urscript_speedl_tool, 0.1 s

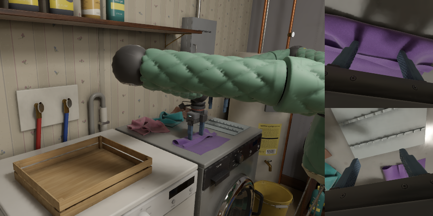R 316 336 1293, -1 100 0, 72 0 -69, 80. L 177 423 1101, 0 100 0, 69 0 73, 80. Base. Camera 449, 1 26 97, 100 -4 0

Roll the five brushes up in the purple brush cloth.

speedl(in_tool([0.000, 0.000, 0.000, 0.00, 0.00, 0.00]), a=5) # right
rq_move(69) # right
speedl(in_tool([-0.014, -0.008, 0.000, 0.00, 0.00, 0.00]), a=5) # left
rq_move(70) # left
set_base([0.000, 0.000, 0.00])
